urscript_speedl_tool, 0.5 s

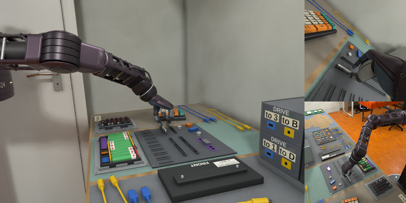R 31 255 760, 0 100 0, 99 0 13, 5, tips 13 27 104, 13 52 106, 5 37 62, -8 34 56, -18 33 50. Base. Camera 290, -1 22 98, 100 5 0

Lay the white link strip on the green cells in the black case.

speedl(in_tool([-0.001, -0.001, 0.016, 0.00, 0.00, -0.02]), a=5)
rq_move(255)
set_thumb([0.000, 0.007, 0.000])
set_index([0.002, -0.011, -0.002])
set_middle([0.000, 0.000, 0.000])
set_ring([0.000, 0.000, 0.000])
set_little([0.000, 0.000, 0.000])
set_base([0.000, 0.000, 0.000])
